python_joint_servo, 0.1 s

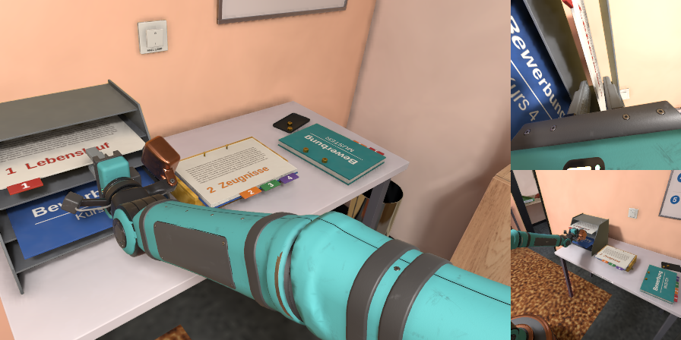R joints 2 9 110 7 -29 84, 921 -46 211, 100 -10 0, 0 0 100, 26. Base. Camera 270 199 641, 56 -61 -56, -70 -71 8
arm.servo_j([0.038, 0.151, 1.925, 0.120, -0.509, 1.470])
arm.gripper.move(0.026)
base.move(0.000, 0.000, 0.000)

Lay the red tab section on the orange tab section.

arm.servo_j([0.038, 0.150, 1.924, 0.121, -0.506, 1.470])
arm.gripper.move(0.000)
